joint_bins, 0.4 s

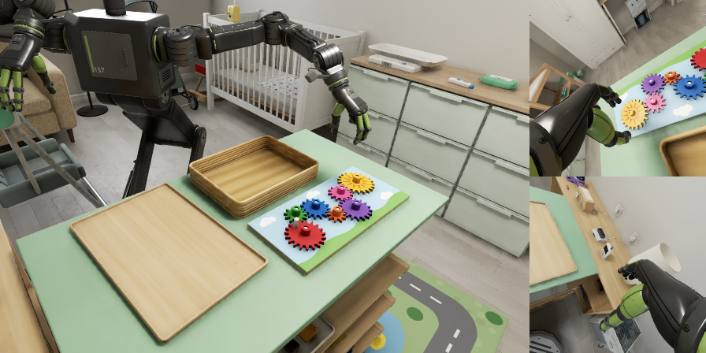R joints 106 19 -78 112 -107 102 -91, 425 -13 285, 0 0 -100, 100 0 0, 96, tips 15 -12 123, 21 106 124, 4 106 125, -13 107 122, -28 104 102. L joints 75 125 -83 90 80 -50 32, 179 750 169, 2 2 -100, -51 -86 -2, 59, tips 15 -10 124, 24 -83 125, 6 -84 125, -10 -40 65, -22 -40 58. Torso joints 357. Camera 1101 660 605, -82 -13 -55, -18 98 5

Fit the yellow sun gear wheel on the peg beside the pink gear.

128 128 128 128 128 128 128 255 128 128 128 128 128 128 128 128 128 128 128 128 128 128 128 128 129 129 130 128 127 129 157 128 128 128 128 128 128 128 128 128 128 128 129 128 128 128 128
